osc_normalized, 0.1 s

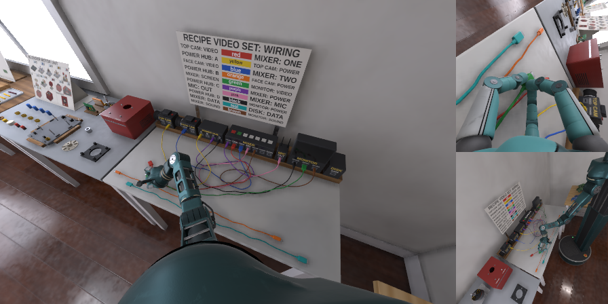R 638 201 43, 62 58 -53, 79 -45 42, 9, tips 0 -17 152, -3 -2 144, -16 9 151. Base. Head -18 50. Camera 103 -24 734, 62 -20 -76, -30 -95 0

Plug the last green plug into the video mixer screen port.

[0.000, 0.000, 0.000, 0.000, 0.000, 0.000, 1.00, 0.000, 0.000, 0.000, 0.000, 0.000, 0.000, 0.000, 0.000, 0.000, 0.000, 0.000, 0.000, 0.000, 0.000]
